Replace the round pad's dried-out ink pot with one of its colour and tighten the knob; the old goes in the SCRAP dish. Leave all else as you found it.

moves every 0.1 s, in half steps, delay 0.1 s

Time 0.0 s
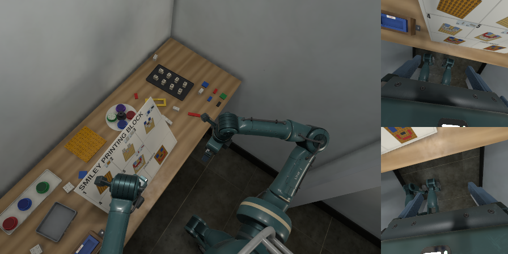C563 R557718336500600500556500583110e632668330 L484708282500600500555500583110e480666208

hold
R500496500 L500496500
R500488500e500488500 L500488500e500488500
R500476500e500476500 L500476500e500476500
R500466500e500464500 L500464500e500464500
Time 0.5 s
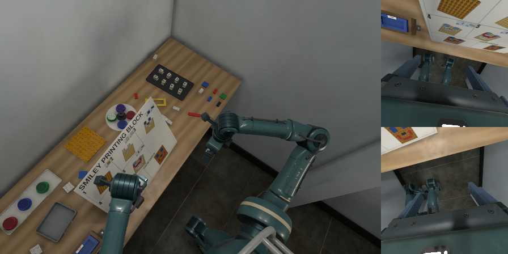C563 R557716336500600500556500583110e632667330 L484706282500600500555500583110e480666208

R500456500e500458500 L500456500e502458500
R500446500e498452498 L502446500e504454503
R500450500e500454498 L502450500e502454500
R500456500e500456500 L500456500e500456500
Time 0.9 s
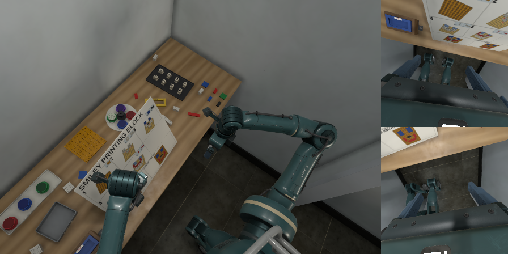C563 R557706336500600500556500583110e631659329 L484696282500600500555500583110e480657208

R500460500e500458502 L498460500e498458500
R500458500e500456500 L498458500e498458500
R500456500e500456500 L500456500e500456500
R500454500e500456500 L500456500e500456500
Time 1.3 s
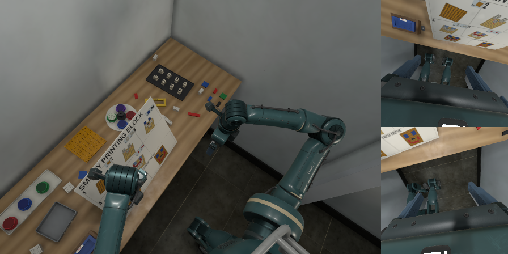C563 R557698336500600500556500583110e631650329 L484687282500600500555500583110e480648208

R500456500e500456500 L500456500e500456500
R500456500e500456500 L500456500e500456500
R500458500e500456500 L500456500e500456500
R500458500e500456500 L500458500e500456500
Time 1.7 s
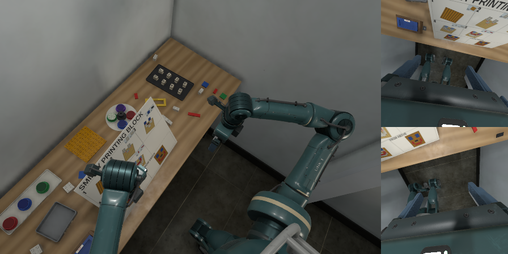C563 R557688336500600500556500583110e631641329 L484678282500600500555500583110e480639208

R500458500e500456500 L500458500e500456500
R500456500e500456500 L500458500e500456500
R500456500e500458500 L500456500e500456500
R500458500e500458500 L500458500e500458500
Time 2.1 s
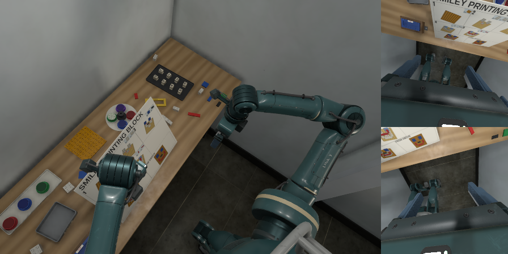C563 R557679336500600500556500583110e631631329 L484669282500600500555500583110e480630208

R500462500e500460502 L500460500e498458500
R500468500e501460504 L500468500e496460499
R500480500e502474502 L500480500e496472499
hold
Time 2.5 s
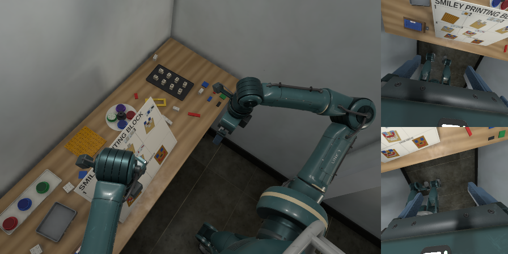C563 R557672336500600500556500583110e632623330 L484661282500600500555500584110e480621208

hold
hold
hold
hold
B501500499
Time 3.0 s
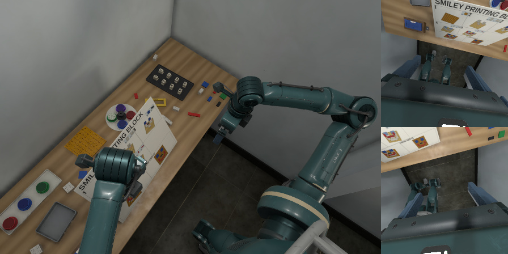C563 R557671336500600500556500583110e632622330 L484661282500600500555500584110e480620208

B505497492
B514492480
B523486465
B532481452
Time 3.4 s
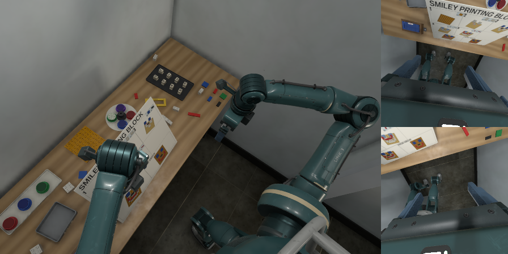C563 R560671339500600501559499581110e633622331 L484661288500600500558500581110e478620212

B539476441
B545472433
B549469426
B551467422
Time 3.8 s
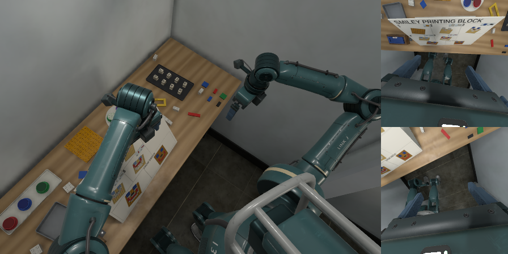C563 R573671359500600500572500570110e644622337 L490661321500600500571500570110e472620245

B552467421
B550468424
B547470428
B542473435
